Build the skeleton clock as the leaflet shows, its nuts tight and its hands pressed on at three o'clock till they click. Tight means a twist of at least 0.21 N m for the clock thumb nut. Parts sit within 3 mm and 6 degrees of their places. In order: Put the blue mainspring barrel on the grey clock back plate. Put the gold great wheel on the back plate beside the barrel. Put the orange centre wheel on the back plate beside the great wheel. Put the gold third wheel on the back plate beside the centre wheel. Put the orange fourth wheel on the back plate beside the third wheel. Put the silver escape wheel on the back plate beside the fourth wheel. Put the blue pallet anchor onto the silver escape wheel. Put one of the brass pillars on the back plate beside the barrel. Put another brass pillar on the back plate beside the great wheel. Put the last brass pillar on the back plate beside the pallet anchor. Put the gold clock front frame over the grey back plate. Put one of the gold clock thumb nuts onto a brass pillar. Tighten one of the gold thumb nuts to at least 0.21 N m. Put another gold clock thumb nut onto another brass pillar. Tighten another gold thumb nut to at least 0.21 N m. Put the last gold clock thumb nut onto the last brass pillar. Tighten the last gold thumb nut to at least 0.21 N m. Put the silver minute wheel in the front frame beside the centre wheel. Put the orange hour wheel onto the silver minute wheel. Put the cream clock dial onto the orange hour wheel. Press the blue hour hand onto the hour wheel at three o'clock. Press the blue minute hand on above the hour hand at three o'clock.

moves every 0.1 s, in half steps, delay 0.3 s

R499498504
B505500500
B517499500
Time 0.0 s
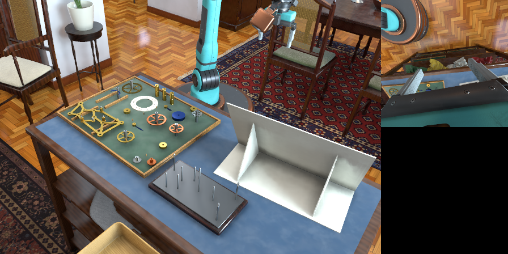C538 R590640566500600500583500444110

B533498500
B548497499
R498498499 B557496499
B559496499
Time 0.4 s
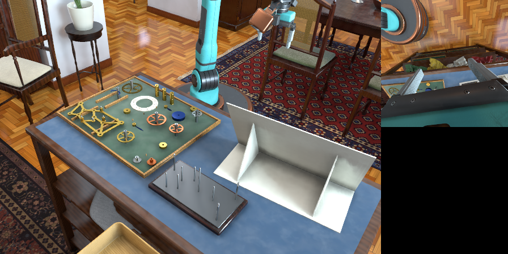C538 R587640561500600500583500444110

B555496499
B545497499
B531498500
hold
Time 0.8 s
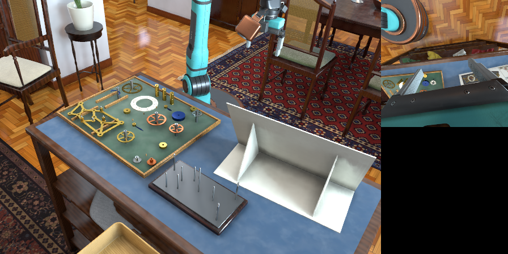C538 R572640543500600500583500444110

hold
hold
hold
hold
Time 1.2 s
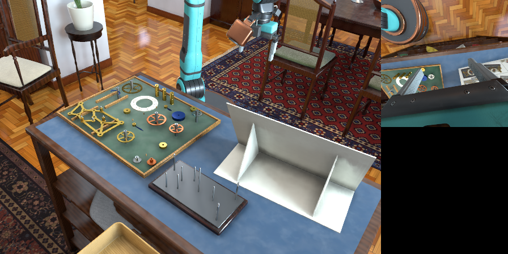C538 R567640537500600501583500444110

hold
hold
R497500503
R483508500498496499500
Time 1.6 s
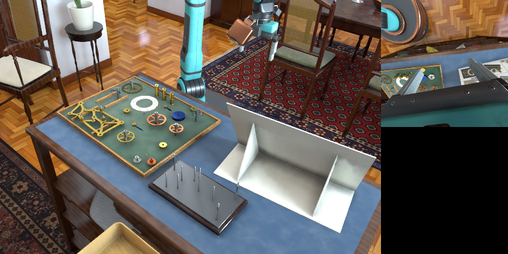C538 R567640537500600500583500444110

R465520498496492499492
R436540496494484500500
R411556493494478500495
R392568493491472501500
R382576492491470501494
R378578490489470502500
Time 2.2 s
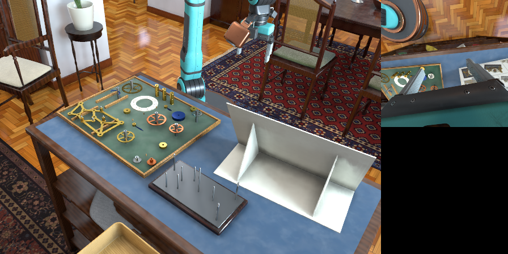C538 R563643536500600499585499447102

R378578490490470503494
R376580489490470503500
R376580489490470503494
R376580491490470505500
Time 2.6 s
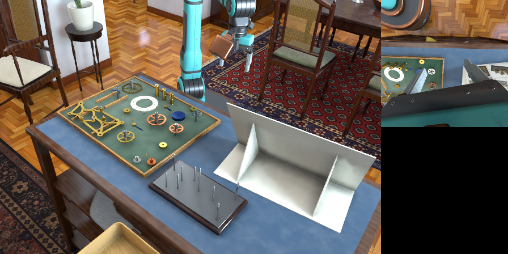C538 R546654535501600495592497460091

R376578489490470505495
R380580491490470505500
R383580490490472505495
R389582490490472505500
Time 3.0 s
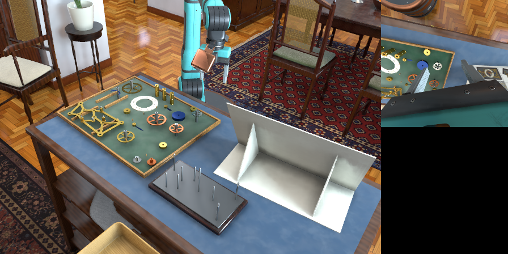C538 R527667533501600491597497476079

R398582489492476505500
R419576490492480504500
R442566490494486504500
R468544495
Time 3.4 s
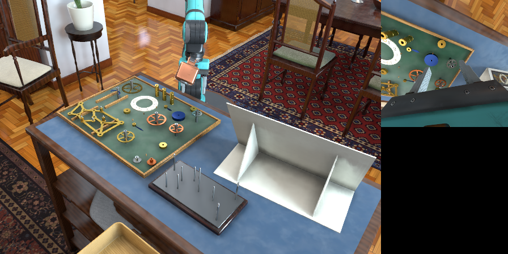C538 R509680531501599486600498492069

R484522496499496502503
hold
R497498501500500500496
hold
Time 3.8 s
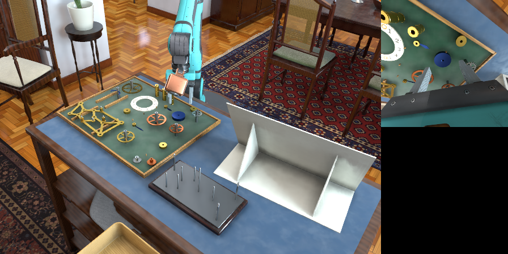C538 R498691529501599483600499501069

hold
R501498503499500502506
hold
hold
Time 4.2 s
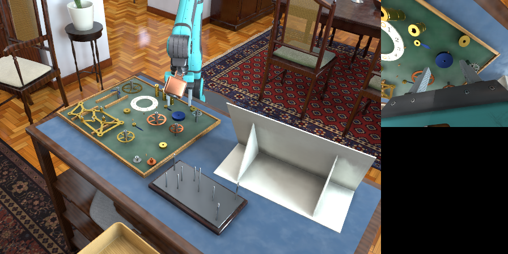C538 R497692529501599483600500502072

hold
hold
hold
R499496504
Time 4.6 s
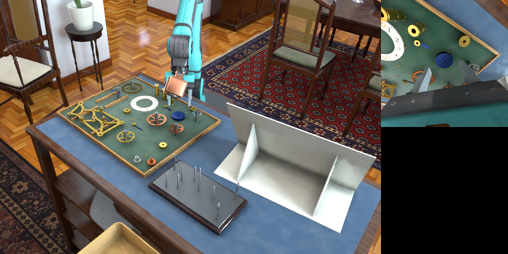C538 R497692529500599483600500502068

R499494504
hold
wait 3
R501514498
R500530494499500497500
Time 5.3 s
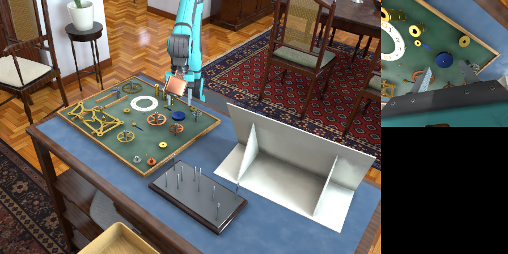C538 R497692529500599483600500502068

R500550489
R498558487
R500554489
R501544492
R501526496
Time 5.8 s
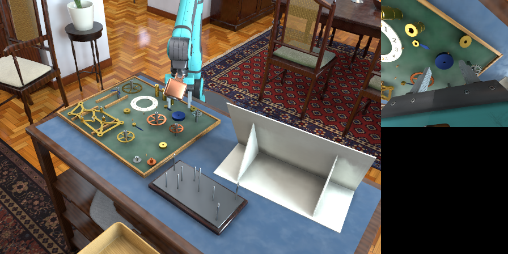C538 R497696528501598483600500502068

R500512500
hold
R499500502500500500460
R499498502500500500460
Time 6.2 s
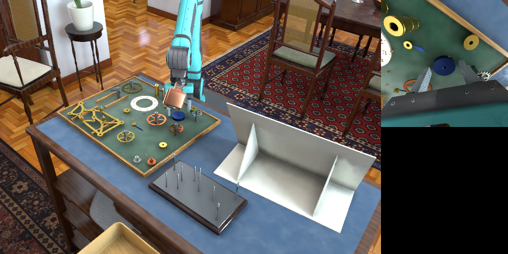C538 R497703526501598483600499502068

R499498502500500500460
R499498502500500500490
R499494504500500500490
R500478506500500500490
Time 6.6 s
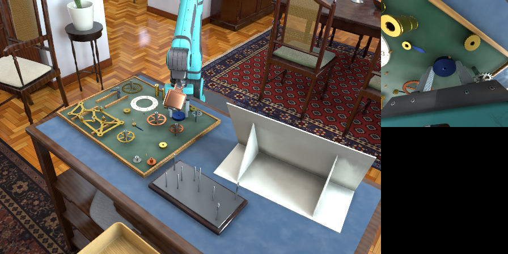C538 R497704526501598483600499502054

R499454508
R499424504498498499500
R498404493500494500500
R493402459500486500500
R490414422502476501500
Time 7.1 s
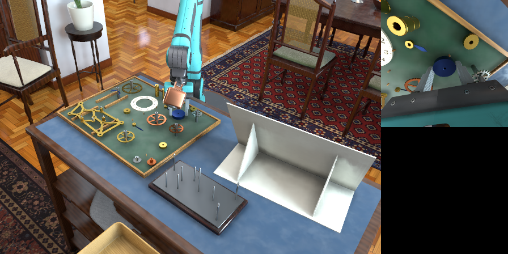C538 R497701527501598483600499502054

R487432387502468501500
R486448367502464501500
R489460358500462500500
R493466355500462500500
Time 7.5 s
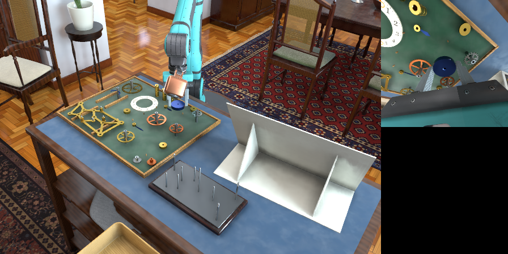C538 R496687520502599483600499510054

R502468354500462500500
R510468353500462500500
R521468354498464499500
R528468357498464499500
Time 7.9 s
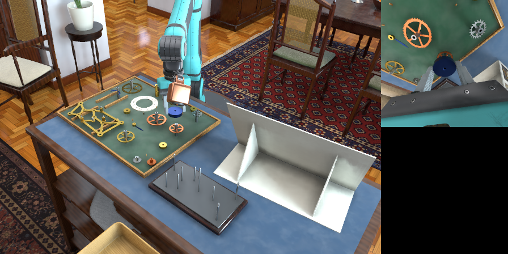C538 R494680498505599485595499530054

R538468359498466499500
R546468359498466499500
R554468362498468499500
R559468366498468499500
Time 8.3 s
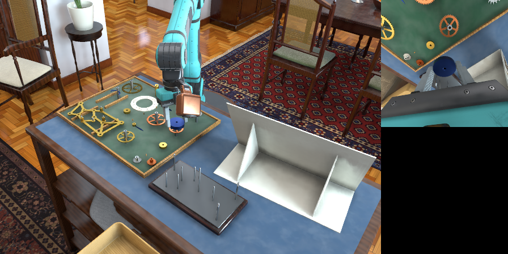C538 R497676475508599486588500548054

R564468368498470499500
R568470369498470499500
R569474372499472497500
R571482375499472497500
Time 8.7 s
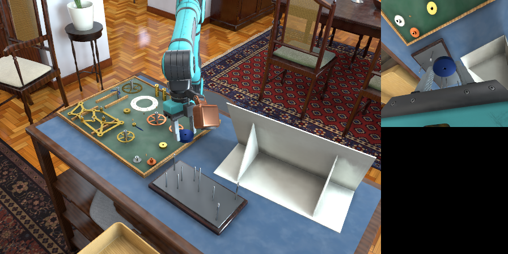C538 R505671453510599488578500563054

R569500380497474497500
R565520390496478499500
R554548415498482499500
R542570443
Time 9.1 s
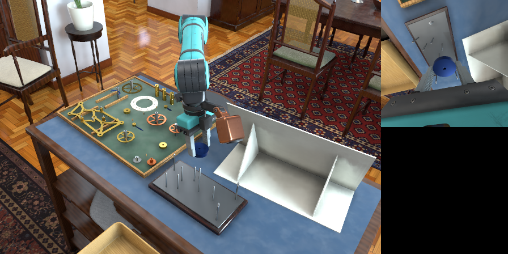C538 R517668430513599489565500576054

R526574469
R516562485
R508538495
hold
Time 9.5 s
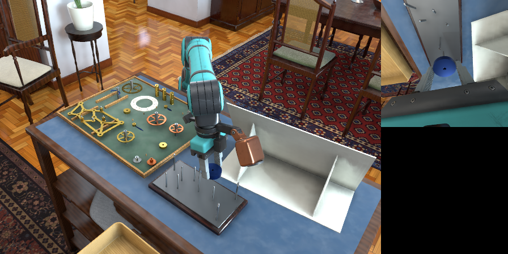C538 R524676418514598490560500580054

hold
hold
hold
R499498502
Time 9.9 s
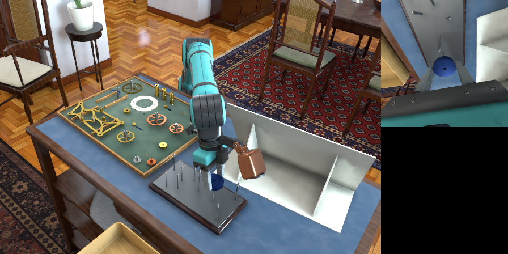C538 R526683417514598490559500580054

R499502502
R499504502
R499508502
R499510504
R501512504
R501512504
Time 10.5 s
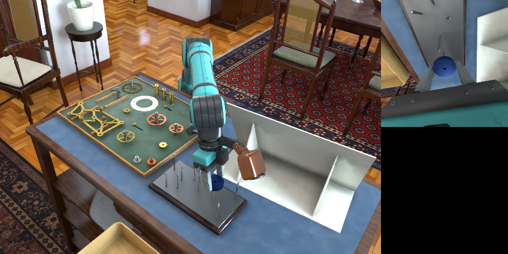C538 R526683417514598490559500580054

R501510503
R499512502
R499512502
R499512504
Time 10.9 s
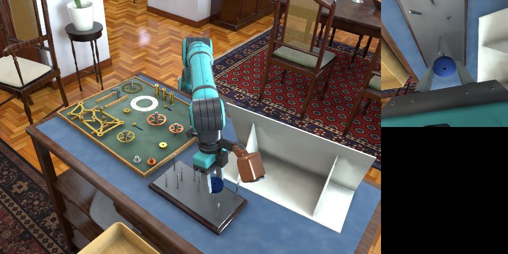C538 R526686417514598490559500580054

R499510504
R499510504
R499512502
R499514502
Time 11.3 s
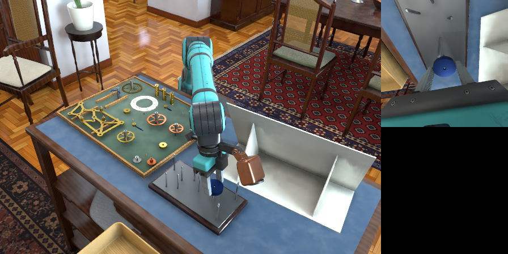C538 R526688417514598490559500580054

R501512503
R501512503
R501510503498500499500
R499512504
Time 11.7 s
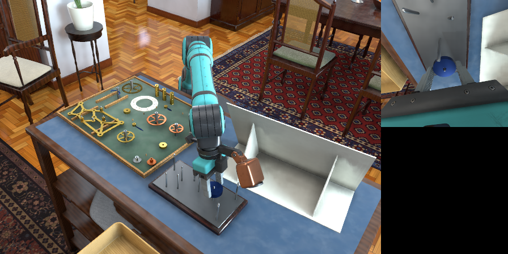C538 R526691417514598490559500580054

R499512504
R499512504
R499510502
R499510502
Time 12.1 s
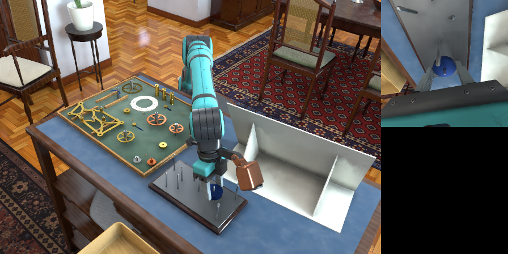C538 R526693417514598489559500581054

R499510502
R501512504
R501512504
R501512503
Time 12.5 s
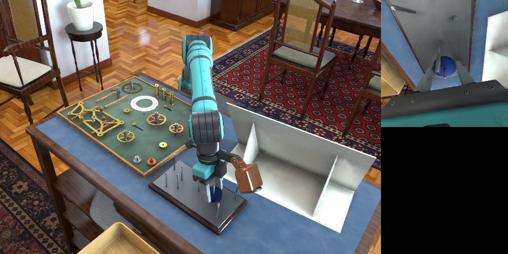C538 R526696417515598489559500581054

R499510502
R499512502
R499510502
R499508504
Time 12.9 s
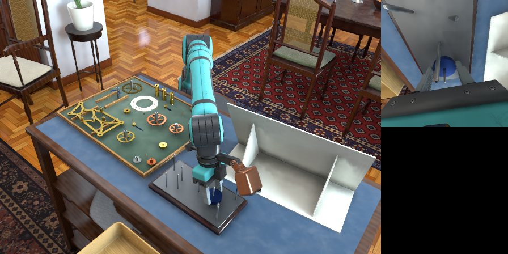C538 R526698417514598489559500580054

R499504502
R499502502
R499500502
hold
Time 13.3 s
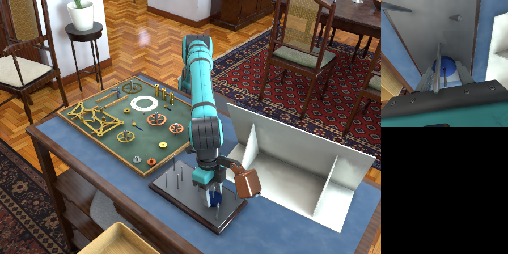C538 R526701417514598489559500580054

hold
R501500503500500500514
R501500503500500500508
hold
hold
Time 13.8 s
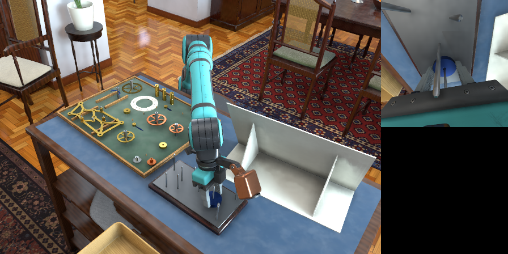C538 R526701417515598489559500580054

R499488504
R496472505
R491448507
R487416512
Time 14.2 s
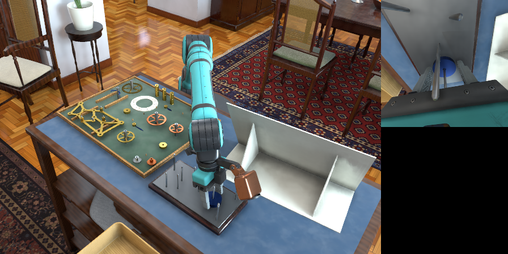C538 R526702417515598489559500580062

R481392519500500500503
R475376527
R465380543502504501493
R452398568502508501500
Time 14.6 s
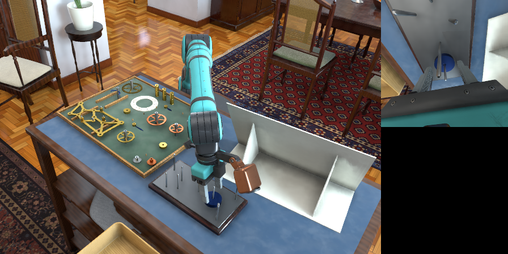C538 R525694417515598489559500580062

R439426593504514501487
R428454612504516501500
R424478623506518502494
R422496629506520502500
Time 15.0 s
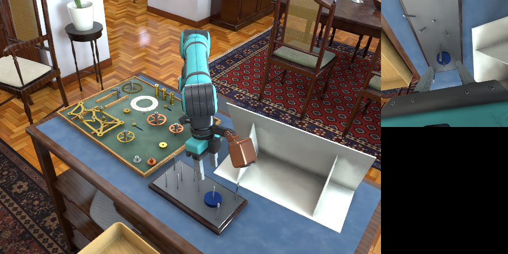C538 R520677424514598490561499579050

R421504631507520505496
R422506634507520505500
R424506634505520504496
R424506634505520504500
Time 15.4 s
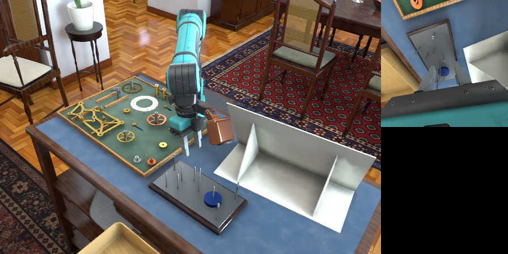C538 R508673442512599491569498573040

R426506635505520504496
R425508637505518504500
R428508636505516504500
R430508636505516504500
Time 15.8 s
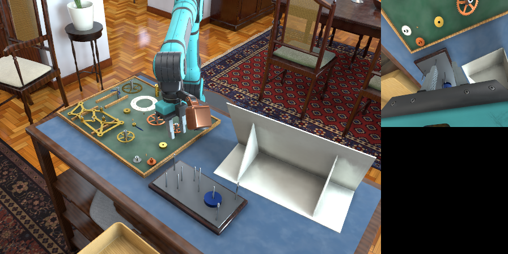C538 R496675463510599493576497565032

R432508637505516504497
R433508638505516504507
R433508639503516503500
R435508640504514501500
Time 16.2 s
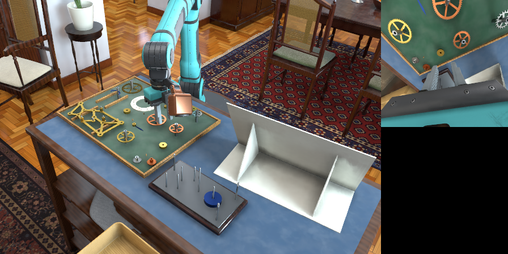C538 R484677486507600494583497556029

R437508639504514501500
R439508640503514503500
R439508640503514503503
R438508642503512503500
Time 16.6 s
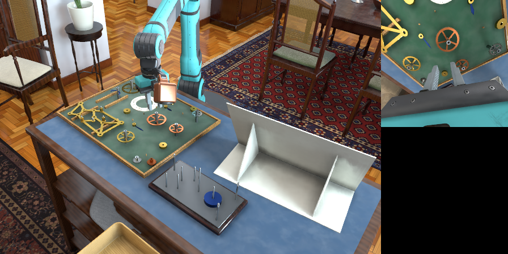C538 R475678505506600495587497550029

R439508640503512503496
R441508640503512503500
R441508640505512504500
R441508640505512504500
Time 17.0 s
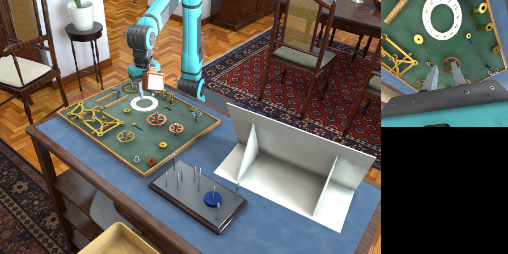C538 R465680526504600496590498544032

R439508640505512504500
R440510638503512503500
R441514634503512503500
R444522631503512503500
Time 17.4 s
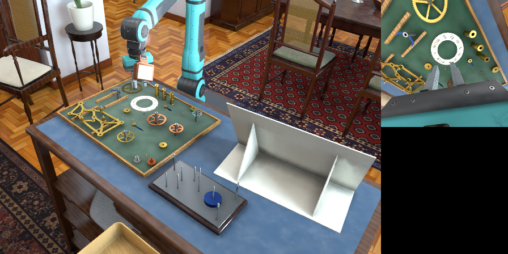C538 R456682548503600498593498537028

R449530618503512503500
R460538594
R473540565501506503500
R485530535
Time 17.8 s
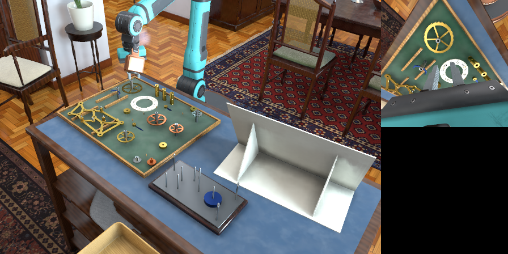C538 R447685569502600499595499531028

hold
hold
hold
hold
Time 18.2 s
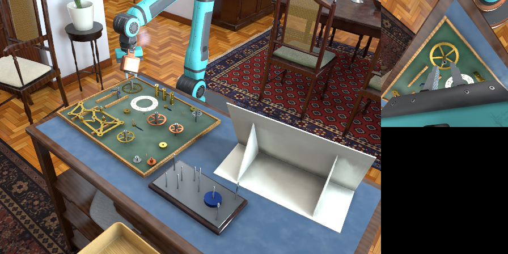C538 R443691579501600499596499528028

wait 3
R502498501
hold
hold
R501514503
R501530503502502501500
R501542503
R501542503
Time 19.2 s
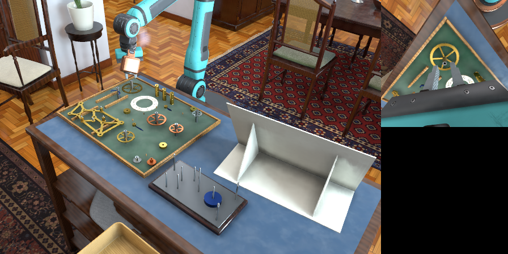C538 R442691579500600499596500528028

R503530503
hold
hold
R502500501500500500472
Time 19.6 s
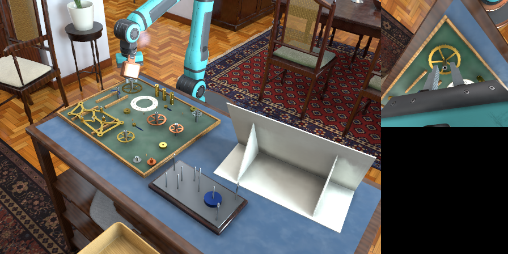C538 R442697579500600500596500527028

hold
hold
hold
R502494501
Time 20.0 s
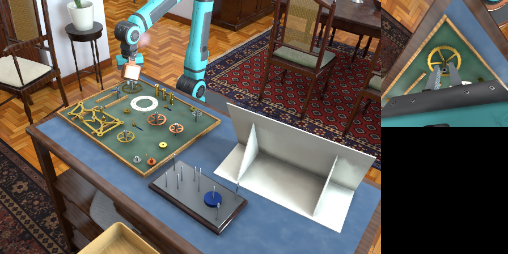C538 R443698579500600500596500527012

R502478501
R500456500
R499424497
R500400487
R499390461
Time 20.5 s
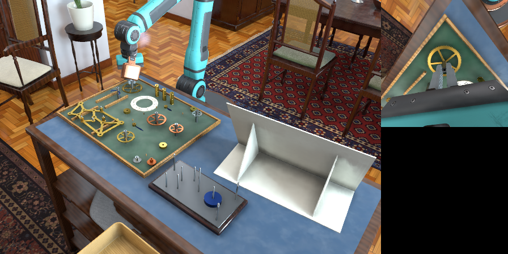C538 R443697579500600501596500527011

R498396434
R495418401
R495440379
R496456365
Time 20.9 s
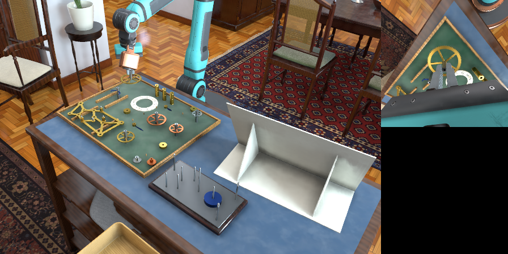C538 R443683576500600500596500527011

R495466360
R496470358
R494472358
R494472358
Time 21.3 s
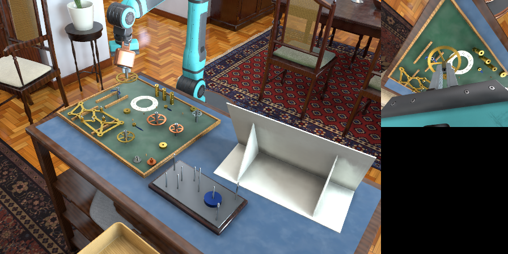C538 R441673558500600501596500527011

R494474358
R496476356
R495478356
R495480356
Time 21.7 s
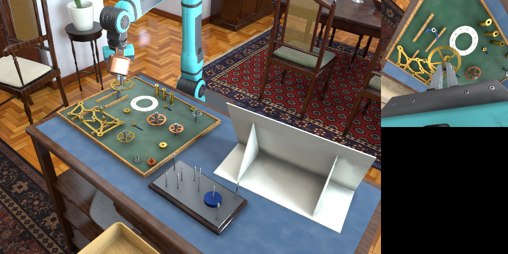C538 R440669535500600501596500527011

R494484358
R495488360
R496492369
R496494394
